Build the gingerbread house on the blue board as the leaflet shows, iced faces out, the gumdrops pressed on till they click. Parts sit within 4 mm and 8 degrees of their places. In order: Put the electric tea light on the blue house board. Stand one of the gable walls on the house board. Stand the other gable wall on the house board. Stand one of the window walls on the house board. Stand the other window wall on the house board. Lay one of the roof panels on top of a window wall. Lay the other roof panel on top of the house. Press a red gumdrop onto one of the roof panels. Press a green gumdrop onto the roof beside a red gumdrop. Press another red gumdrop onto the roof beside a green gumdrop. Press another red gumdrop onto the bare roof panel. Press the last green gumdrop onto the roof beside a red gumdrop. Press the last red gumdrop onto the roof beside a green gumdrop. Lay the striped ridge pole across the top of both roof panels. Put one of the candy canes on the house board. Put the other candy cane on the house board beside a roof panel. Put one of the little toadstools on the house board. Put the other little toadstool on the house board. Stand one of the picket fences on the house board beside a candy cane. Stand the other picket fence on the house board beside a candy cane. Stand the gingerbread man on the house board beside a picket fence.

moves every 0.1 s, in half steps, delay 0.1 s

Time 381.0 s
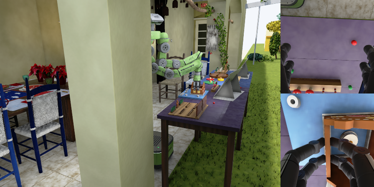C516 R639639771500600502546498589002t518492646i518510647m482510646r482492646e564594760 L667626871500600500546500589126t518574647i518426647m482426647r482574647e595583850

hold
Rt500509496i500484493m500486494r500513494 L492498506
Rt500502499i500497499m500497499r500502499 L480498522
R498498500t500499500i500501500m500501500r500499500 L461498543
Rt500499500i500502500m500502500r500499500 L441498565
R498492498t500498500i500502500m500502500r500499500 L426498582
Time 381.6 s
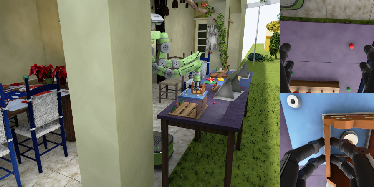C516 R639639771500600502546498589005t518490647i518511647m482511646r482490647e565594760 L664626875500600500546500589126t518574647i518426647m482426647r482574647e593583851

R496474498t500498500i500502500m500502500r500498500 L420498588
R496450496500502500500t500493500i500507500m500507500r500492500 L418498590e466508517
R496426486498504500500t500489500i500510499m500510500r500489500e504480500 L418498588e472506517
R495410474498508502500i500508499m500508500 L426498582
R493402462496514504500 L441500565
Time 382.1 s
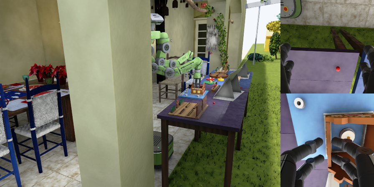C516 R639630770500600501548499588018t518483647i518517647m482518646r482484647e566591759 L644626897501600499546500589126t518574647i518426647m482426647r482574647e582584855

R487408444494520504500 L461498543
R482432420490528504500 L480500520e498508506
R476458401488536506500
R474482391486540506500 L498498498502500500500
R474500387486542506500 L498498498
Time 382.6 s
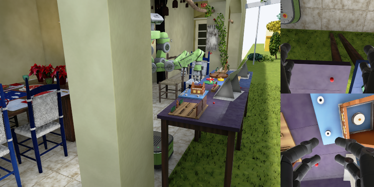C516 R636610753497600495565505576028t518478647i518522646m482522647r482478647e565574754 L635626907500600499546500589126t518574647i518426647m482426647r482574647e580585858

R476510389484542504500
R476516391482542504500
R474522391482542502500
R474522389482542500500
R474524389482540498500
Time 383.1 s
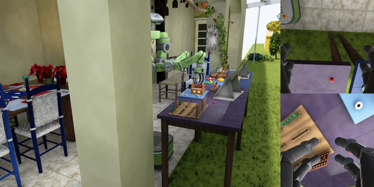C516 R630613725490598484588516546028t518478647i518522646m482522647r482478647e563575745 L635626907500600500546500589126t518574647i518426647m482426647r482574647e580585858

R476522391482540498500
R476522391480540498500
R476520391480540496500
R474520391478540494500
R474518391478540494500
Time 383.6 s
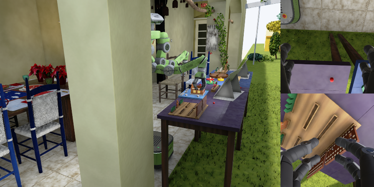C516 R624619696484595474598518509028t518478647i518522646m482522647r482478647e564582736 L635626907500600500546500589126t518574647i518426647m482426647r482574647e580585858

R474516391478538494500
R476512391478538492500
R476510389478538490500
R476510391478536490500
R476514395478532490500
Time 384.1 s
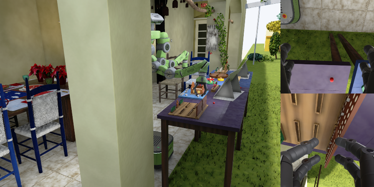C516 R619623668479591463595511471028t518478647i518522646m482522647r482478647e566587725 L635626907500600500546500589126t518574647i518426647m482426647r482574647e580585858

R476520409480526492500
R479528436486516494500
R487528464494506496500
R492518486
R498504498498500498500
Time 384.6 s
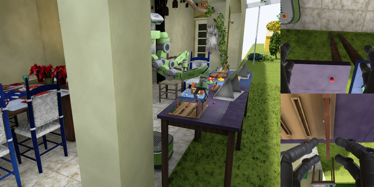C516 R614629647475587457588501452028t518478647i518522646m482522647r482478647e566588718 L635626907500600500546500589126t518574647i518426647m482426647r482574647e580585858

hold
hold
R494510496t500505500i500496500m500496500r500505500e502516498
R492520490t500506500m500495500e498518496
R490526486t500506500i500495500r500505500e494512496
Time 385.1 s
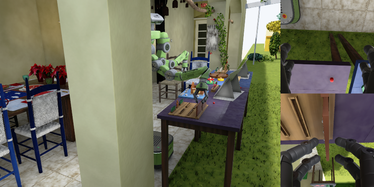C516 R613630647476587456588500452027t518478647i518522646m482522647r482479647e566590718 L635626907500600500546500589126t518574647i518426647m482426647r482574647e580585858

R492522486t500506500i500495500m500495500r500506500
R490524490498500500500t500506500i500495500m500495500r500505500
R490520492t500506500i500495500m500495500r500506500
R492510494t500506500i500495500m500495500r500506500
R496504498t500506500i500495500m500495500r500506500
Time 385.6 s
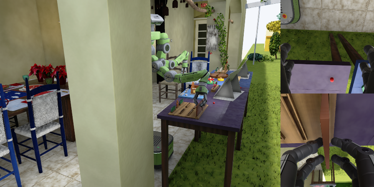C516 R612636644476586456588500452011t518488647i518515646m482515647r482486647e565592717 L635626907500600500546500589126t518574647i518426647m482426647r482574647e580586858

Rt500501500i500495500m500495500r500506500
Rt500502499i500499499m500499499r500504499
Rt500512494i500485493m500485493r500515493
Rt500522488i500472484m500472484r500528483
Rt500528483i500463476m500463476r500536475
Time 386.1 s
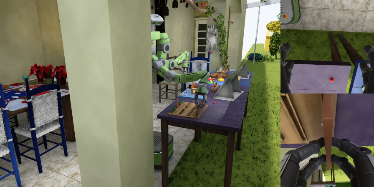C516 R611637643476586456588500452003t518492647i518511646m482512646r482492647e565592717 L635626907500600500546500589126t518574647i518426647m482426647r482574647e580586858

Rt500526484i500464477
R498498500
Rr500534477
R498488500
R498470500
R496458518500494500500
R491458550500482504500
R486470582500472508500
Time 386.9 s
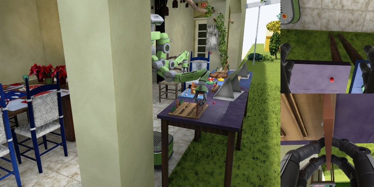C516 R611633644477586455588500453001t518493646i518510646m482510646r482493646e564592717 L635626907500600500546500589126t518574647i518426647m482426647r482574647e580586858

R486480604498466512500
R483488614498462514500
R485490616496460514500
R487492614496460516500
R493492614496462518500
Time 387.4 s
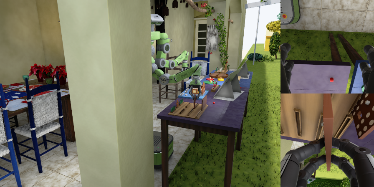C516 R608627670485583447598507482001t518493646i518510646m482510646r482493646e553602734 L635626907500600500546500589126t518574647i518426647m482426647r482574647e580586858

R497492616496462518500
R503490616494462518500
R507490616494462520500
R513490616494462520500
R517492614492462520500
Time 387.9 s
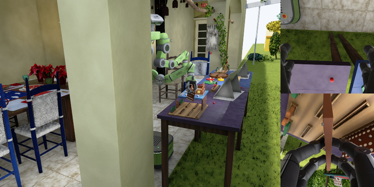C516 R609625699493578438596522516001t518493646i518510646m482510646r482493646e543605749 L635626907500600500546500589126t518574647i518426647m482426647r482574647e580586858

R522492613492464520500
R526490611490464522500
R532488611490464522500
R536488611489464524500
R540488609487466524500
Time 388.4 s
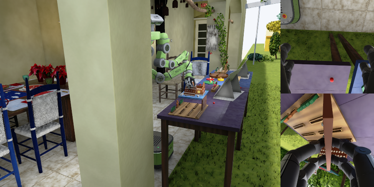C516 R614622725500572431583539540001t518493646i518510646m482510646r482493646e543602758 L635626907500600500546500589126t518574647i518426647m482426647r482574647e580586858

R546488605487466524500
R554488601487466524500
R558488595487468524500e557462555
R564488593485468524500e561458559
R566490591485468524500e563454561
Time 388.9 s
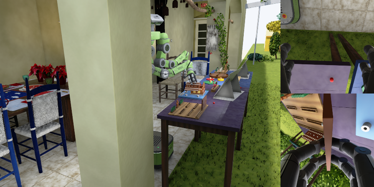C516 R628619754507563423555562556001t518493646i518510646m482510646r482493646e554594771 L635626907500600500546500589126t518574647i518426647m482426647r482574647e580586858

R566496587485470524500
R556504575490476518500
R539516557494486510500
R519518532500492504500
R506510512502496500500
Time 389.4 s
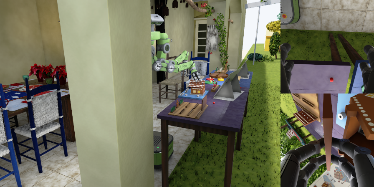C516 R643619774513556418531576557001t518493646i518510646m482510646r482493646e569583786 L635626907500600500546500589126t518574647i518426647m482426647r482574647e580586857

hold
hold
hold
R498500500
R500504504
